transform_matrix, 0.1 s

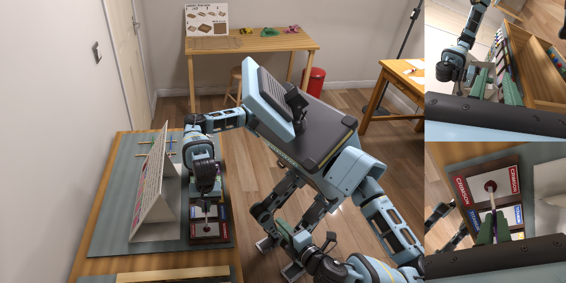R 545 -17 105, 0 0 -100, 87 -49 0, 8. L 416 231 192, -13 -97 -21, -12 22 -97, 28. Base. Camera 887 565 972, -42 -65 -63, -83 55 -1
right matrix: 0.492 0.871 0.003 0.545 0.871 -0.492 0.002 -0.017 0.004 0.002 -1.000 0.105; gripper: 0.008
left matrix: -0.984 -0.120 -0.132 0.416 0.103 0.223 -0.969 0.231 0.146 -0.967 -0.207 0.192; gripper: 0.028
base: 0.000 0.000 0.000

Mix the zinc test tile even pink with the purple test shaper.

right matrix: 0.490 0.872 0.005 0.540 0.872 -0.490 0.002 -0.013 0.004 0.003 -1.000 0.100; gripper: 0.007
